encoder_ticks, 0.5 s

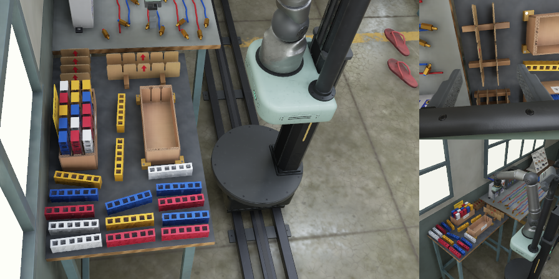R joints -31 10 -38 108 7 64 -10, 469 -27 1081, 0 0 -100, 0 100 0, 74. Torso joints 507. Base. Camera 561 1130 2093, -16 -56 -81, -98 15 9
1700,2160,1614,3278,2124,2779,1933,74,507,0,0,2048

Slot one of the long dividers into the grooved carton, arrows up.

1674,2270,1676,3314,2197,2645,1977,22,507,0,0,2048
